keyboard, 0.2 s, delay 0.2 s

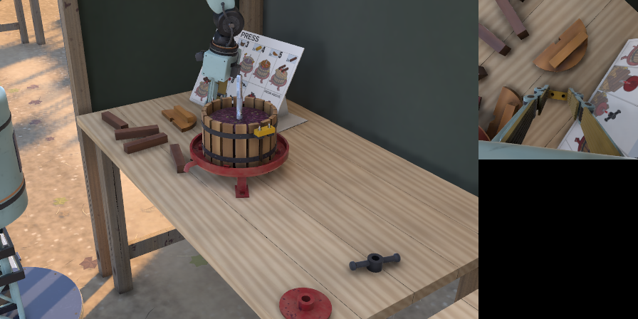R -86 740 1676, -16 99 6, 38 0 93, 51. Camera 1531, 0 47 88, 100 0 0

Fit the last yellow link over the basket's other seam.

> r29 s10 e3 x9
